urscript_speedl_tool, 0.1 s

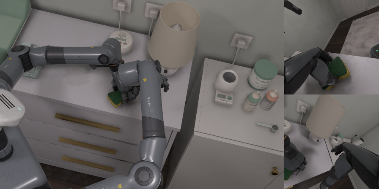R 155 1203 803, 0 100 0, 84 0 55, 96, tips 17 -13 122, 29 106 124, 6 107 125, -18 107 121. L 63 1384 883, 0 100 0, -63 0 78, 44, tips 16 -15 124, 26 -75 125, 6 -75 125, -15 -77 122. Camera 1410, 9 84 54, 99 -11 0

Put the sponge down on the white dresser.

speedl(in_tool([0.003, 0.003, 0.000, 0.00, 0.00, 0.00]), a=5) # right
rq_move(0) # right
set_thumb([0.000, 0.000, 0.000]) # right
set_index([0.000, 0.000, 0.000]) # right
set_middle([0.000, 0.000, 0.000]) # right
set_ring([0.000, 0.000, 0.000]) # right
speedl(in_tool([0.000, 0.000, 0.000, 0.00, 0.00, 0.00]), a=5) # left
rq_move(44) # left
set_thumb([-0.001, 0.087, -0.008]) # left
set_index([0.001, -0.083, -0.007]) # left
set_middle([0.000, -0.083, -0.007]) # left
set_ring([-0.011, -0.072, -0.009]) # left
